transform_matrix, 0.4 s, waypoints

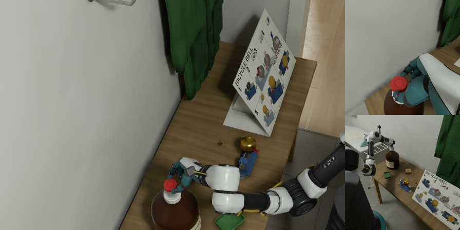R 571 -369 315, 65 -12 -75, -18 -98 0, 22, tips 14 20 124, 15 71 125, 6 45 63, -10 43 56, -22 42 51. Base. Camera 773 441 1727, -17 -59 -79, -92 39 -9
matrix: 0.742 -0.176 0.647 0.571 -0.130 -0.984 -0.119 -0.369 0.658 0.004 -0.753 0.315; gripper: 0.022; thumb: 0.014 0.020 0.124; index: 0.015 0.071 0.125; middle: 0.006 0.045 0.063; ring: -0.010 0.043 0.056; little: -0.022 0.042 0.051
base: 0.000 0.000 0.000

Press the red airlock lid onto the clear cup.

matrix: 0.741 -0.173 0.649 0.570 -0.126 -0.985 -0.119 -0.369 0.660 0.007 -0.751 0.325; gripper: 0.024; thumb: 0.014 0.018 0.124; index: 0.015 0.073 0.125; middle: 0.006 0.044 0.063; little: -0.021 0.041 0.051
